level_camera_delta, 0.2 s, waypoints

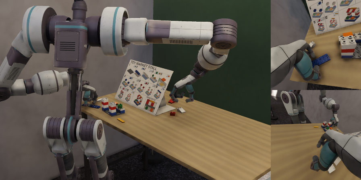R 275 704 1864, 0 99 -13, -98 2 17, 23, tips 24 28 133, 25 89 135, 9 54 93. L -297 818 2110, 8 99 -8, -44 -3 -90, 22, tips 24 -28 133, 25 -88 135, 9 -55 93. Base. Camera 826, 0 32 95, 100 0 0

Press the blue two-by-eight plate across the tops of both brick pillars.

R500500501500500500499t500500501i500500500m500500500 L500510500500500500501t500500500i499499500m500500500 B500500500
